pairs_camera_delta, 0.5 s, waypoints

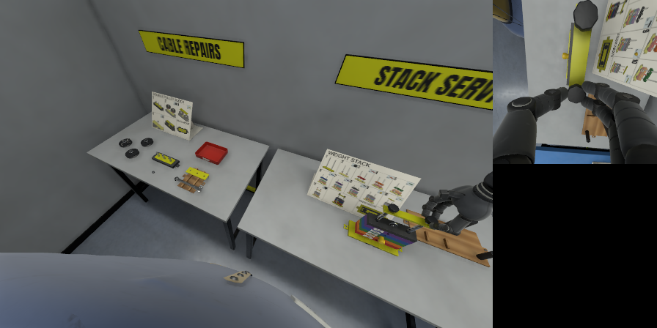R 690 206 604, 1 67 75, 40 -69 61, 22, tips 0 -23 176, 15 21 177, -15 22 177. Base. Camera 886, -1 -66 -75

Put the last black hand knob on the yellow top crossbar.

position x=-2 y=-3 z=-2 rotation rx=+0.6 ry=+18.7 rz=+20.7 grip=-15 thumb thumb_x=+0 thumb_y=+18 thumb_z=-7 index index_x=+0 index_y=-14 index_z=-5 middle middle_x=+0 middle_y=-14 middle_z=-5 | base forward=+0 left=+0 turn_left=+0.0
